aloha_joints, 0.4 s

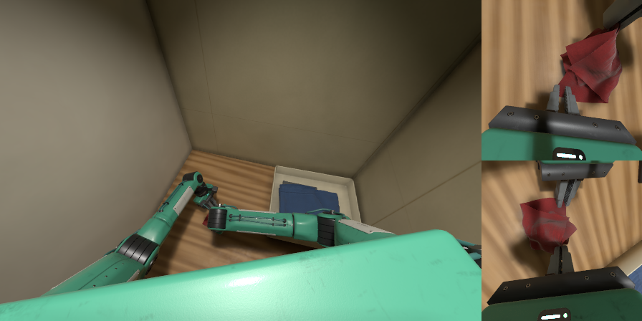R joints 28 13 -79 91 10 -86 23, 438 10 86, 33 -10 -94, 75 -58 32, 3. L joints 28 4 -33 49 45 -81 -112, 538 63 16, -28 -36 -89, -79 61 0, 11. Torso joints 921. Base. Head -9 52. Camera 129 -11 905, 61 -9 -79, -15 -99 0
[0.487, 0.067, -0.577, 0.853, 0.791, -1.409, -1.948, 0.10, 0.487, 0.223, -1.374, 1.580, 0.170, -1.496, 0.398, 0.03, 0.921, 0.000, 0.000, 0.000, -0.151, 0.902]

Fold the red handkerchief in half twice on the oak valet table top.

[0.489, 0.065, -0.577, 0.843, 0.791, -1.404, -1.952, 0.10, 0.485, 0.230, -1.372, 1.606, 0.170, -1.515, 0.400, 0.05, 0.921, 0.000, 0.000, 0.000, -0.149, 0.905]
